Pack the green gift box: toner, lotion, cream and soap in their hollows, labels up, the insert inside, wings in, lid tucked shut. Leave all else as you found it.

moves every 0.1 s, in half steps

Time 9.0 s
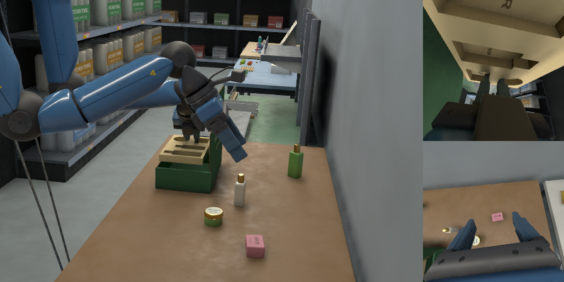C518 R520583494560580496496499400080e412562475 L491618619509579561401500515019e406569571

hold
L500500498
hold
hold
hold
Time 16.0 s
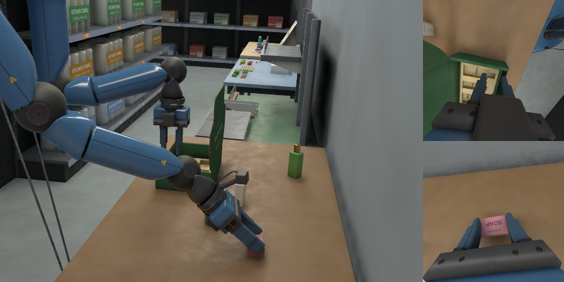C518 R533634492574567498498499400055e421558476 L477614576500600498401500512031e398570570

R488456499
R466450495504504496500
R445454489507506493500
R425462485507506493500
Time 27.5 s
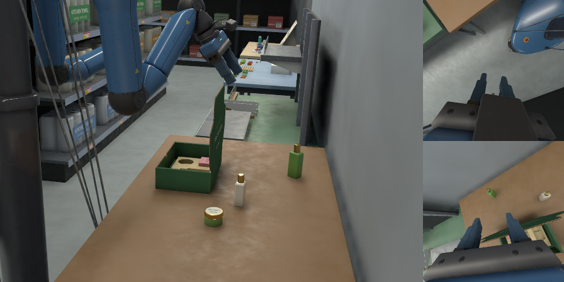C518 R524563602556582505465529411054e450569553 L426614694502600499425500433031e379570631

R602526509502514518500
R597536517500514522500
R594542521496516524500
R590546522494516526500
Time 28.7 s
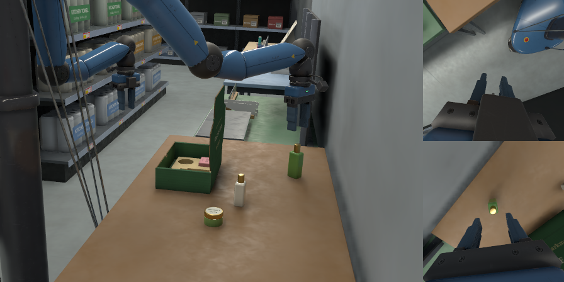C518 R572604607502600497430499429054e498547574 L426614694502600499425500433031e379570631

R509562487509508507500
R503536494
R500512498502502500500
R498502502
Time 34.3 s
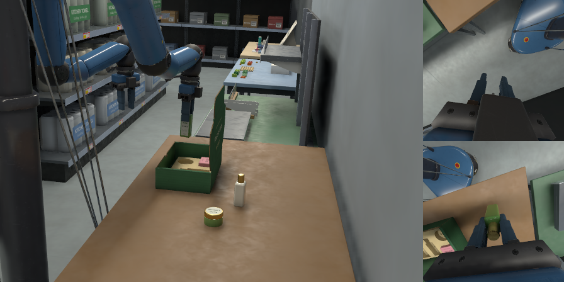C518 R482617673498600499529502596029e460552597 L426614694502600499425500433031e379570631

R468504497503512494500
hold
hold
hold
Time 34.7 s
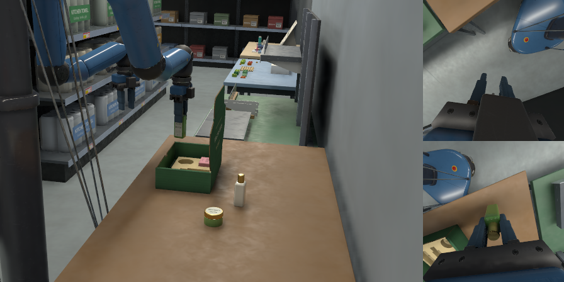C518 R478618673500600500534500594029e458554595 L426614694502600499425500433031e379570631

hold
hold
R500512500
R500524500500498500500
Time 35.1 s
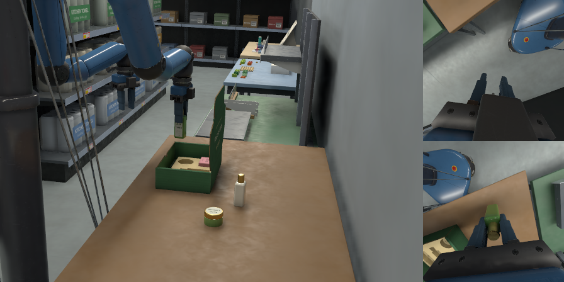C518 R478619673500600500534500594029e458554596 L426614694502600499425500433031e379570631

R500526500
R500524500
R498520500
R498516500
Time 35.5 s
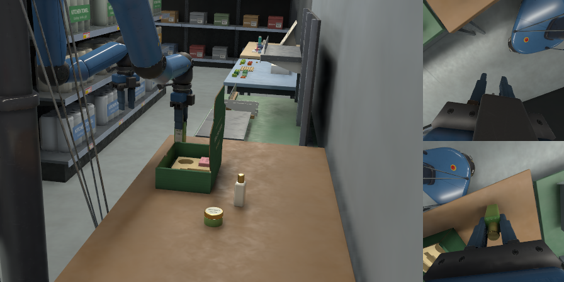C518 R478625673500600500533500594029e458554596 L426615694502600499425500433031e379570631

R500508500
hold
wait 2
R500500500500500500525
hold
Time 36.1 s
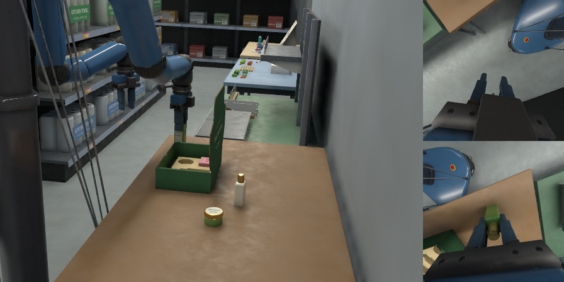C518 R478626673500600500533500594029e458553597 L426614694502600499425500433031e379570631

hold
hold
hold
hold
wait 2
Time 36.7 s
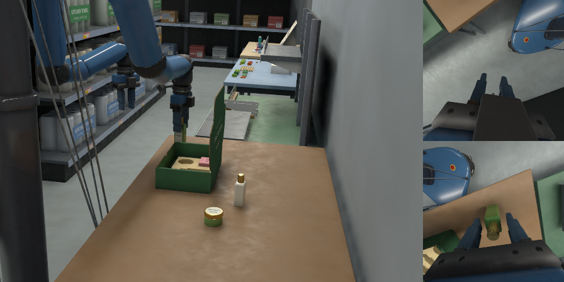C518 R478626673500600500533500594054e458553597 L426614694502600499425500433031e379570631

R500474498
R500450498502498500500
R502442496508494497500
R507446491517486492508
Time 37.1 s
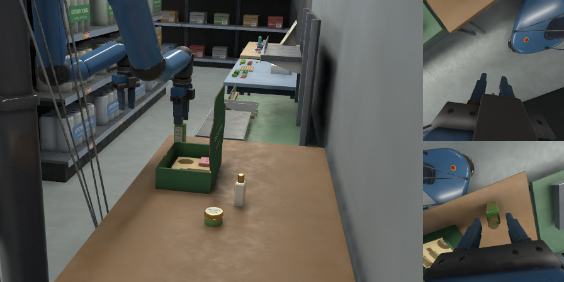C518 R479617673501600503531497595054e457555594 L426615694502600499425500433031e379570631

R508460481530470483500
R509474473539458473500
R504486462539450467500
R496498457536444461500
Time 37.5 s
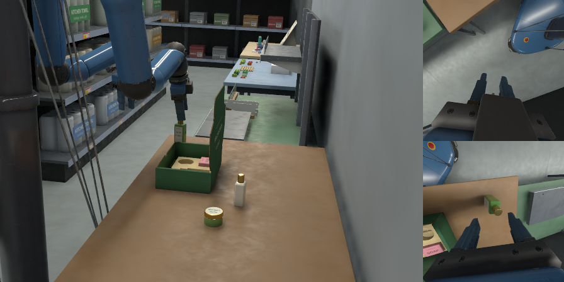C518 R480611667514594530500469595062e451566573 L426615694502600499425500433031e379570631

R490508457530440457500
R486514461524438454500
R485520470517434449500
R484526482509432447500
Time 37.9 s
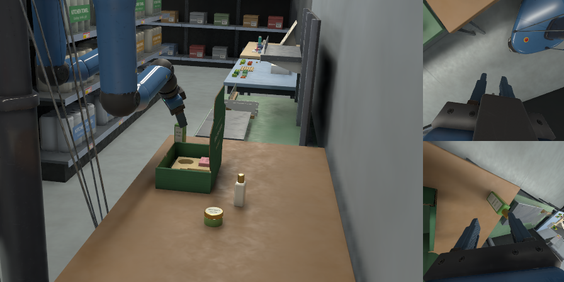C518 R477613659523580556445463575062e445570548 L426614694502600499425500433031e379570631

R484528497499432446500
R486530505495436447500
R489526509494450457500
R493522509495466469500
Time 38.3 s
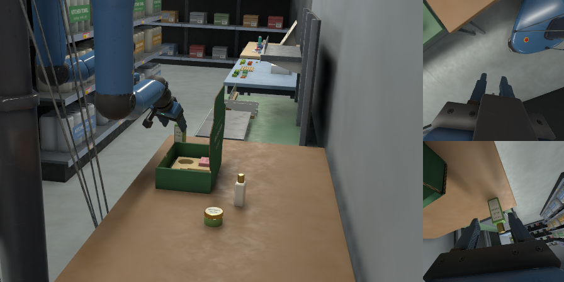C518 R474620659524572565409493541062e444570543 L426614694502600499425500433031e379570631

R497512506497482484500
hold
hold
hold
hold
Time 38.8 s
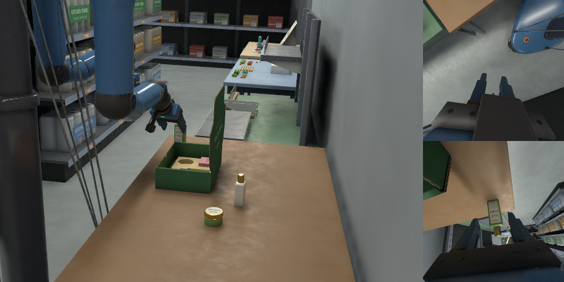C518 R474621660524571566406500534062e444570543 L426614694502600499425500433031e379570631

hold
hold
R503514514502496500500
R507530529
R511536535500498500500
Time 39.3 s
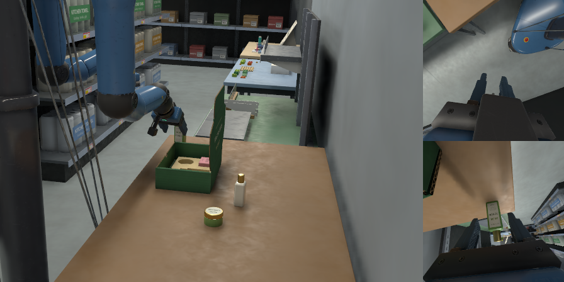C518 R475625664523571567405500532062e445570546 L426614694502600499425500433031e379570631

R511534533500498500500
R509530529
R508526525
R505514514
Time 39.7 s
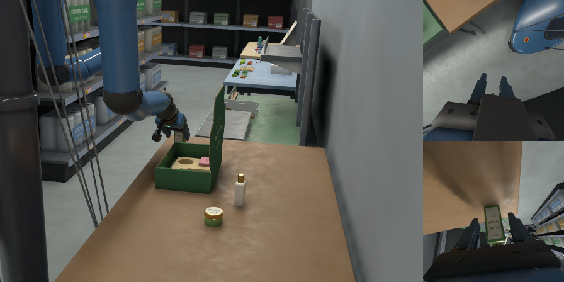C518 R477632670522571567405500531062e446569555 L426615694502600499425500433031e379570631

hold
hold
R500500498500500500471
hold
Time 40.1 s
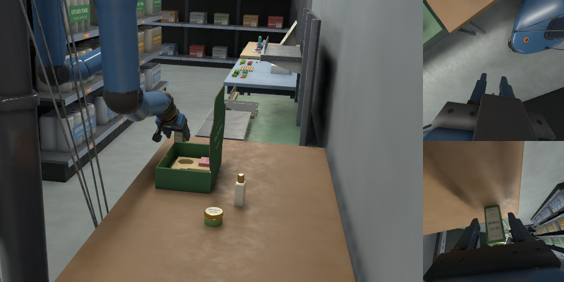C518 R477632670522570567405500531062e447569555 L426614694502600499425500433031e379570631

hold
hold
hold
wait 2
R498498500500500500495
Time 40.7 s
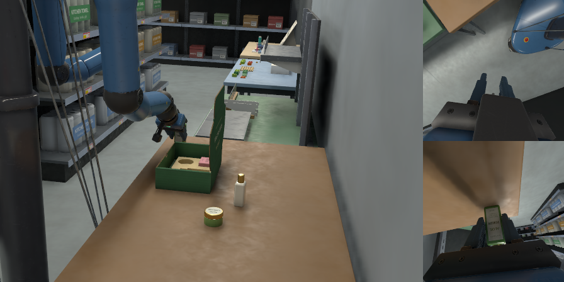C518 R477632670522570567405500531037e447569555 L426614694502600499425500433031e379570631

hold
hold
hold
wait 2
R500476496
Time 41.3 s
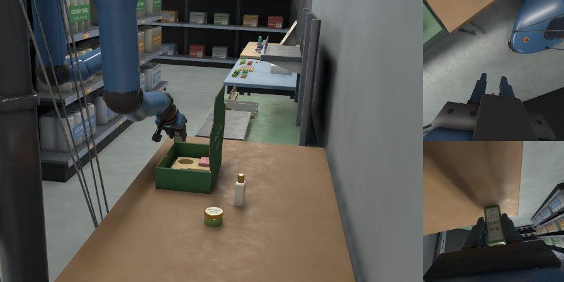C518 R477631670522571567405500531037e447569555 L426614694502600499425500433031e379570631

R501452490498498496500
R501442472496484482500
R500440456491470463500
R503444444481458448500
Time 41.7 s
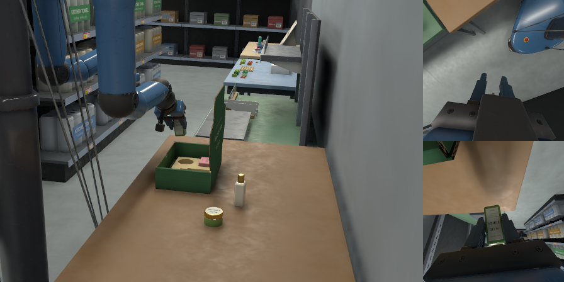C518 R477619663525570567403520515037e445570547 L426615694502600499425500433031e379570631

R506446440469450439500
R509450443462448436500
R513452447458450438500
R513456451455450442500
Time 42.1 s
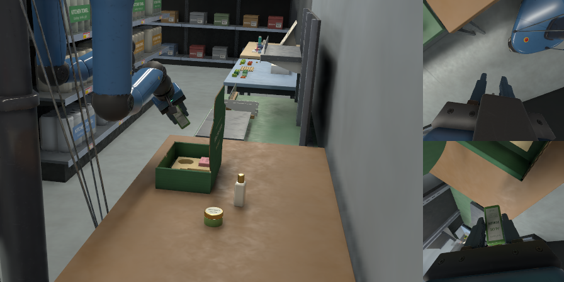C518 R479608650535575557426559468037e443569539 L426614694502600499425500433031e379570631

R512460455455452446500
R510466461462462456500
R507472470473474469500
R505484484485486485500
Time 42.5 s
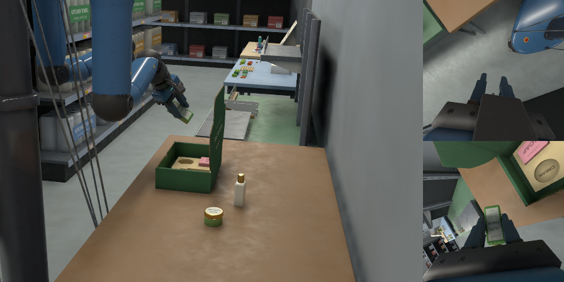C518 R481601642543577547456564437037e443569537 L426614694502600499425500433031e379570631

hold
hold
hold
B500500499
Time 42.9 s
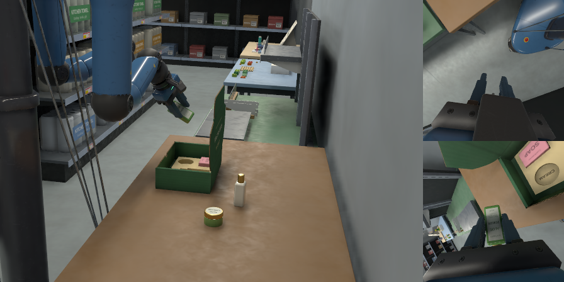C518 R481601642543577547457563436037e443569537 L426615694502600499425500433031e379570631

B499503493
B497508483
B495513470
R496498502 B493519458
